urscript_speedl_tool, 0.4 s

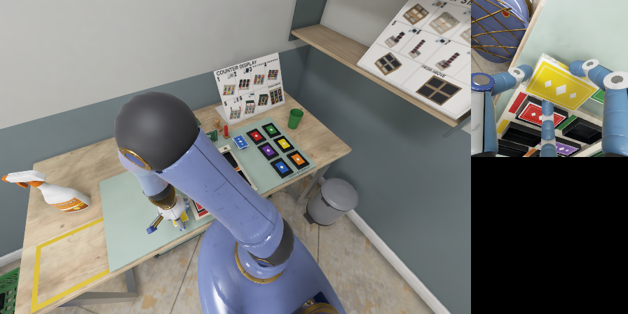R -216 713 239, 0 100 0, -51 0 86, 56, tips 0 -32 145, 33 16 146, -34 17 146. Base. Camera 780, 0 81 59, 100 0 0

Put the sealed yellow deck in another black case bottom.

speedl(in_tool([-0.189, 0.017, -0.007, 0.01, 0.00, 0.04]), a=5)
rq_move(182)
set_thumb([0.000, 0.000, 0.000])
set_index([0.000, 0.000, 0.000])
set_middle([0.000, 0.000, 0.000])
set_base([0.000, 0.000, 0.000])
